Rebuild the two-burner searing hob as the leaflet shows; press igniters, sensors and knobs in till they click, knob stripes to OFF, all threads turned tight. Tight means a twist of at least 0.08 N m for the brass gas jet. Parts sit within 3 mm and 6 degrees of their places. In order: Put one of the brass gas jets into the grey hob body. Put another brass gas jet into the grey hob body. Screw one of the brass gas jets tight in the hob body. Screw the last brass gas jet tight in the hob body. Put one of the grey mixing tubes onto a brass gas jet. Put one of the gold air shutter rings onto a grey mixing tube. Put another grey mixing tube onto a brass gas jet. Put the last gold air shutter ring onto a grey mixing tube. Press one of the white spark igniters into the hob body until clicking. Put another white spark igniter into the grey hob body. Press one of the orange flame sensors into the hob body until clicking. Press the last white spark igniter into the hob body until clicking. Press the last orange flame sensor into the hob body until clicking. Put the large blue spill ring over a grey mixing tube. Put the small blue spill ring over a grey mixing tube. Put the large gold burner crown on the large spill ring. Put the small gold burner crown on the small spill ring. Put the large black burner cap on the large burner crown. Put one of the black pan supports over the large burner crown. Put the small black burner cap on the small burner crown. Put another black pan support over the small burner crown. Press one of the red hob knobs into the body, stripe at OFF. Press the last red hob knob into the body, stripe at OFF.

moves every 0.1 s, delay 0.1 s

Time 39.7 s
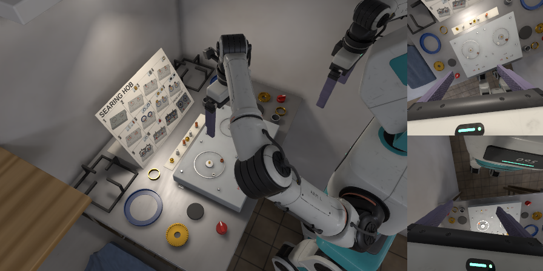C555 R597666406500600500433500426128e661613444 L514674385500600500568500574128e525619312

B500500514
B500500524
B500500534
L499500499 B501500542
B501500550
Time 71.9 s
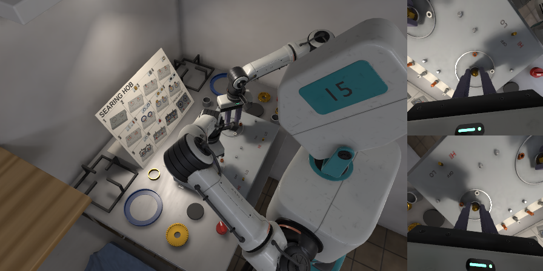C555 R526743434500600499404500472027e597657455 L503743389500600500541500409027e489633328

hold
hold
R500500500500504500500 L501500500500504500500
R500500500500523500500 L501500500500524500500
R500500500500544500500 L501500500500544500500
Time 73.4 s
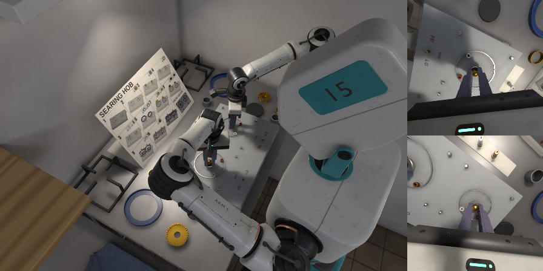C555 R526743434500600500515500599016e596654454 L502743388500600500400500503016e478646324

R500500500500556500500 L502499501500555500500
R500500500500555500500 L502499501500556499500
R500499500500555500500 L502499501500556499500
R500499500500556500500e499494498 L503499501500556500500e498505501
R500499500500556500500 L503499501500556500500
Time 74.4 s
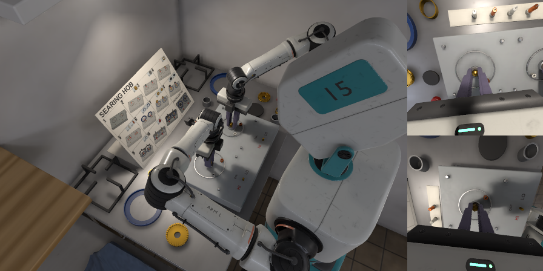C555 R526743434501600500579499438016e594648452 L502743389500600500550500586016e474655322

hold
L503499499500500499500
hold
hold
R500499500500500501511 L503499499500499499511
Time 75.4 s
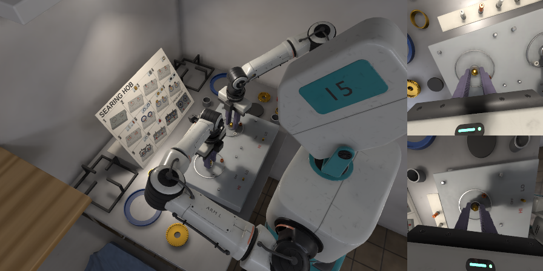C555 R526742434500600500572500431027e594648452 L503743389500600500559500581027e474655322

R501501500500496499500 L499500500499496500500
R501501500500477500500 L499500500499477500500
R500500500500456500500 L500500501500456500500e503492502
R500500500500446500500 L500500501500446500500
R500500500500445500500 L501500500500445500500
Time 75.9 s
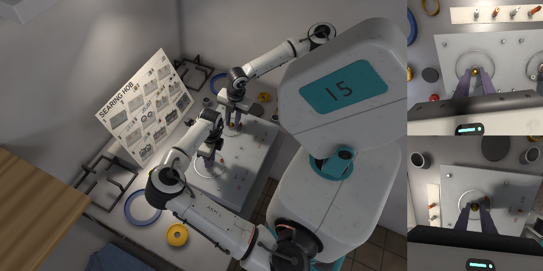C555 R527742434500600500591500459027e595649453 L503743389500600500528500596027e475654322

R500500500500445500500e501503501 L500500499500445500500
R499500500500444500500 L500500500500444500500
R500500500500444501500 L500500500500444500500
R500500500500445501500 L500500500500445501500e505489502
R500500500500445500500e502502501 L500499500500445500500
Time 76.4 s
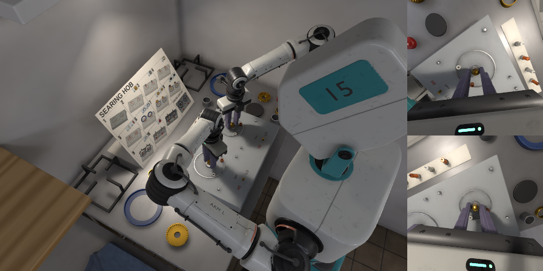C555 R526742434500600500581500559027e595652453 L503743389500600500431500573027e476650323

R500500500501444500500 L500500500500444500500
R500500500501444500500 L500500500500444500500
R500500500500444500500 L500500500500445500500e507488503
R500500500500445500500 L500500500500445500500
R500500500500445500500e500501500 L500500500500444500500
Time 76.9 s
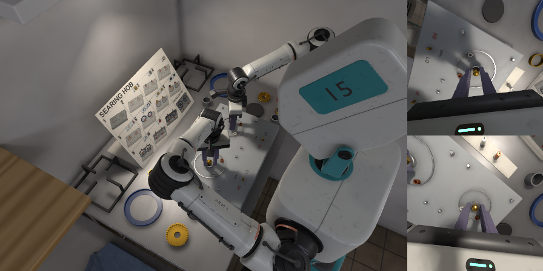C555 R526743434500600501490499599027e596654454 L503743389500600500403500477027e479644324

R500500500500444500500 L500500500500444500500
R500500500500444500500 L500499500500445501500
R501500500500445500500 L500500500500445501500
R500500500500445500500e500502500 L500500500500444500500e512485505
R500500500500444500500 L500500500500444500500
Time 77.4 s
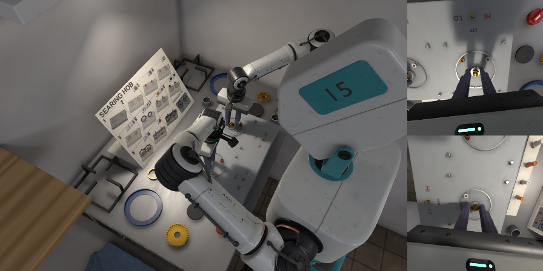C555 R526742434499600500409499541027e597656455 L503743389499600500471500404027e484638326

R499500500500448500500 L500499500500448500500
R500500500500468500500 L500500500500468500500
R500500500500489500500 L500500500500489500500
L500500500
R500500500500500500473 L500500500500500500473
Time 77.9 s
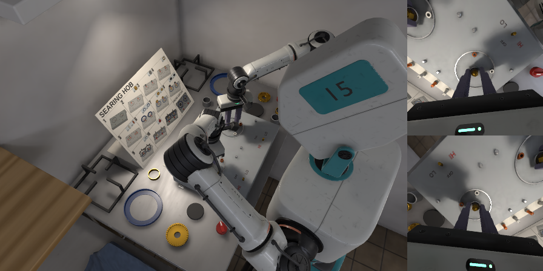C555 R526742434499600499404499472027e597658455 L503743389500600500541500409027e489633328

hold
hold
hold
hold
hold
R500500500500504500500 L500500499500504500500
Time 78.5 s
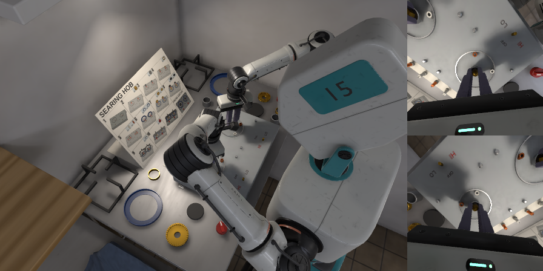C555 R526742434499600499404499472016e597658455 L503743389500600500541500409016e489633328

R500500500500523500500 L500500499500524500500
R500500500500544500500e499496499 L500500499500545500500
R500500500500554500500 L500500500500554500500
R500500500500555500500 L500500500500555500500
R500500500500555500500e499495499 L500500500500555500500
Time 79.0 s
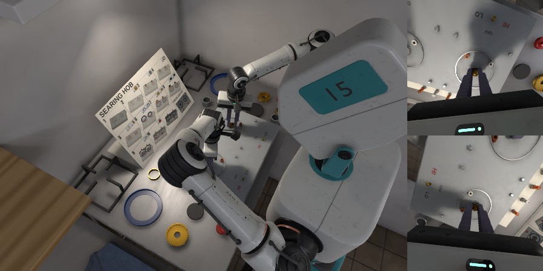C555 R526743434499600500407499536016e597656455 L503743389500600500476500403016e484638326

R500500500500556500500 L500500501500555500500
R500500500500556500500 L500500501500555500500
R499500500500555500500e497494498 L501500501500556500500
R499500500499555500500 L501500501500556500500
R499500500500556500500 L501500501500556500500e495509498
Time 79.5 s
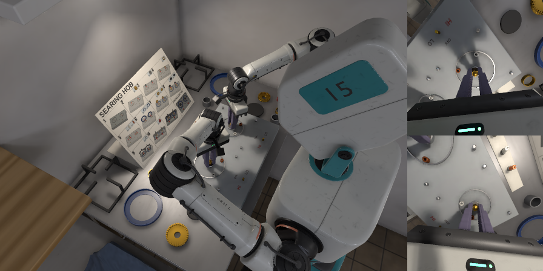C555 R527743434500600501474499597016e596654454 L502743388499600500408500462016e480644324

R499500500500556500500 L501500502500556500500
R499500500500556501500 L502500502500555499500
R499500500500556500500 L502500502500555499500
R500500500500555500500e498494498 L502500501500556500500
R500500500500555501500 L503500501500556500500e498506500
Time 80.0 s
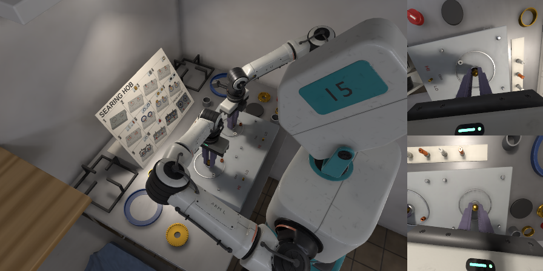C555 R527743434501600500578499563016e595652453 L502743388500600500427500569016e476651322

R500500500500556500500 L503500501500556500500
R500500500500556500500 L503500501500556499500
R500500500500556500500 L503500500500556499500
R500500500500556500500e500493498 L503500500500555500500
R500499500500552500500 L503500500499552500500
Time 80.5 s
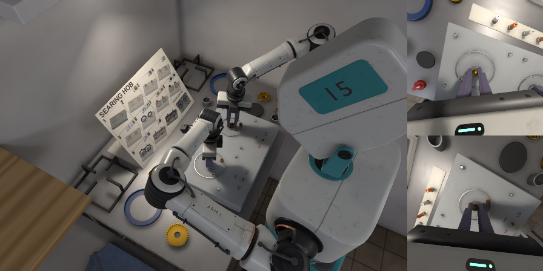C555 R526743434501600500597499474016e595650453 L502743389500600501513500599016e475654322

R500499500500532500500 L503500500499533499500
R500499500500511500500
hold
L503499499500500500500
hold
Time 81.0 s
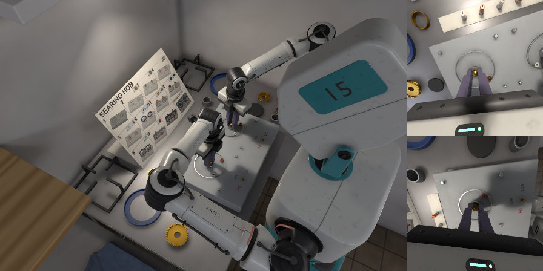C555 R526743434501600500572499431016e594648452 L502743389500600500559500581016e474656322

hold
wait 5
R500498500500500500511 L503499499500499499511
hold
hold
L503499499499500500500
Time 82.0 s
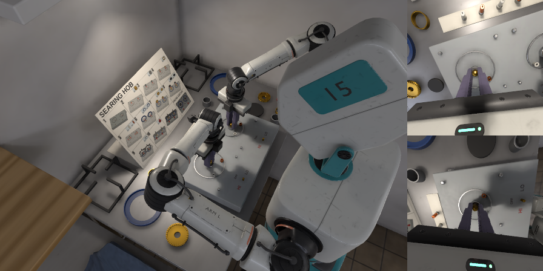C555 R526743434501600500572499431016e594648452 L502743389500600501559500581016e474656321

Le502496502
R501501500
R500501500500488500500 L500501500500487500500
R500501500500465500500 L500501500500465500500
R501500500500450500500 L500500500500450500500
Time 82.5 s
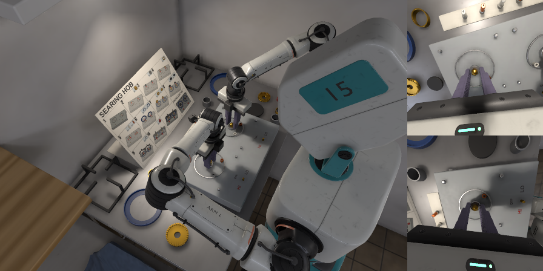C555 R526742434501600500581500442027e594649452 L503743389500600500547500588027e475655322

R501500500500445500500e502503501 L500500500500445500500e503491501
R500500500500444500500 L500500500501444500500
R499500500500444500500 L500500500500444500500
R500500500500445500500 L500499500500444500500
R500500500500445500500e502503501 L500500500500445500500e503490501
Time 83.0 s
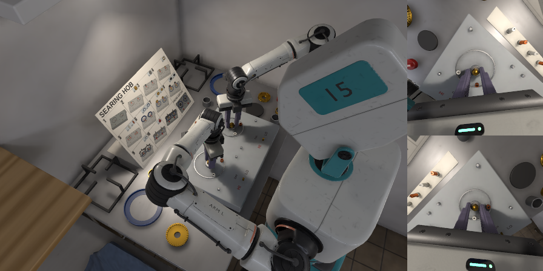C555 R526742434501600500595499531027e595651453 L503743389500600500457500590027e476652323

R500500500500444500500 L500500500501445500500
R500500500500444500500 L500500500501444500500
R500500500500445500500e502502501 L500500500500444500500
R500500500500445500500 L500500500500445500500
R500500500500444500500 L500500500500445500500e508487504
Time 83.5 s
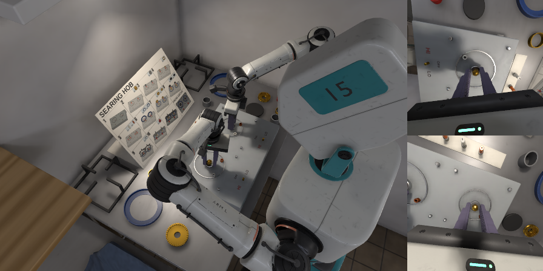C555 R526742434500600501521499598027e596653454 L503743389500600500400500508027e478647324

R500501500500444500500 L500500500500444500500
R500500500500445500500 L500499501500444500500
R500500500500445500500e502502501 L500499500500445500500
R500500500500444500500 L500500500500445500500
R500500500500444500500 L500500499500445500500
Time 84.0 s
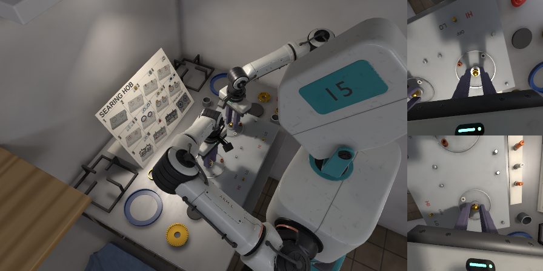C555 R526742434500600500426500567027e597656454 L503743389500600500443500418027e482640325

R500500500500445500500 L500500500500444500500
R500500500500445500500e500501500 L500500500500444500500
R500500500500457500500 L500500500500457500500e513487505
R500500500500479500500 L500499500500480500500
L500500500500495500500
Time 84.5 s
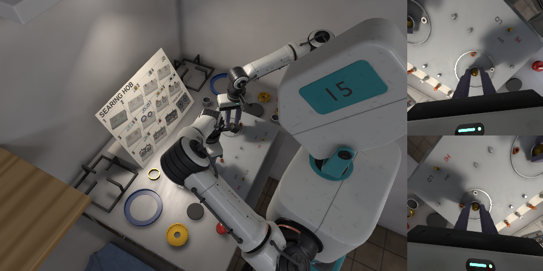C555 R526742434499600500404499473027e597657455 L503743389500600500539500408027e489633328

R500500500
R500500500500500499473 L500500500500500500473
hold
R500500500500500500500
hold
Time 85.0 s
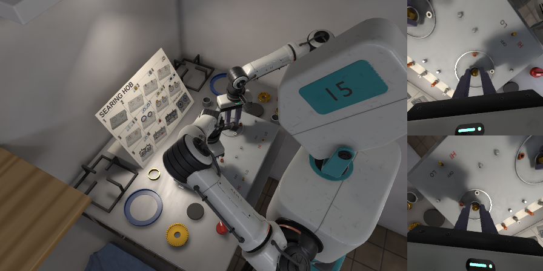C555 R526742434500600500404500472027e597657455 L503743389500600500541500409027e489633328

hold
hold
R500500500500513500500 L500500499500513500500
R500500500500535500500 L500500499500535500500
R500500500500550500500 L500500500500550500500
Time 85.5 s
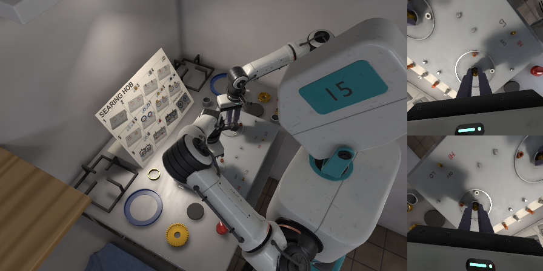C555 R526742434500600500402500479016e597657455 L503743389500600500534500406016e488634328

R500500500500555500500e499495499 L500500500500555500500
R500500500500555500500 L500500500500556500500
R500499500500555500500 L500500500500556500500
R499499500500556500500 L500500501500555500500
R499499500500556500500e500495499 L501500501500555500500
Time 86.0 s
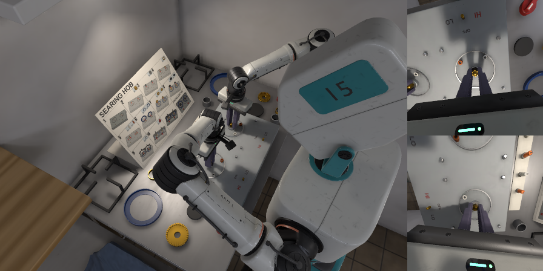C555 R527742434500600500437500578016e596655454 L503743388500600500431500428016e481642325

R499499500500556500500 L501500501500556500500
R499499500500556500500 L501500501500556500500
R499499500500555501500e499494499 L501500501500555500500e495509497
R499499500500555501500 L502500501500555499500
R499499500500556500500 L502500501500556499500
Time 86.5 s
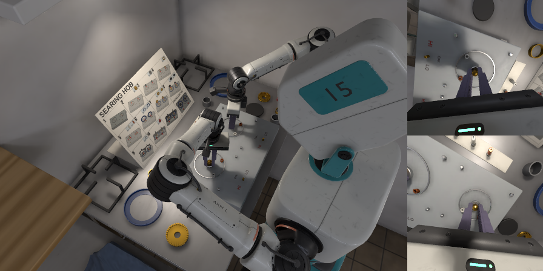C555 R527742434500600500526500597016e596653454 L502743388500600500401500513016e478647323

R499499500500556500500 L502500501500556500500
R499499501500555500500e498494498 L502500501500556500500e498506500
R499499501500555500500 L503500501500556499500
R500499501500556500500 L503500501500556499500
R500499501500556500500 L503500501500556500500
